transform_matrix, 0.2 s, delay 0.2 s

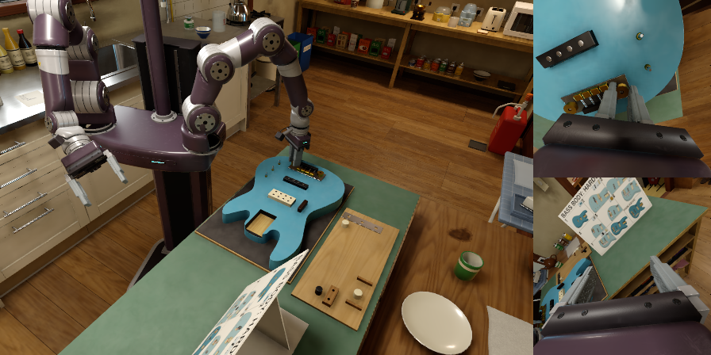R 377 43 1089, 48 72 -49, 64 -68 -37, 94. L -116 480 935, 1 0 -100, -79 -61 -1, 22. Base. Camera 965 549 1684, -78 -12 -61, -20 98 6
right matrix: 0.601 0.637 0.483 0.377 0.134 -0.676 0.724 0.043 0.788 -0.371 -0.491 1.089; gripper: 0.094
left matrix: 0.613 -0.790 0.010 -0.116 -0.790 -0.613 -0.004 0.480 0.009 -0.006 -1.000 0.935; gripper: 0.022
base: 0.000 0.000 0.000

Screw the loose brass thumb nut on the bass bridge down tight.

right matrix: 0.600 0.637 0.484 0.377 0.134 -0.676 0.724 0.043 0.788 -0.370 -0.491 1.090
left matrix: -0.184 -0.983 0.011 -0.116 -0.983 0.184 -0.007 0.480 0.005 -0.012 -1.000 0.936; gripper: 0.032
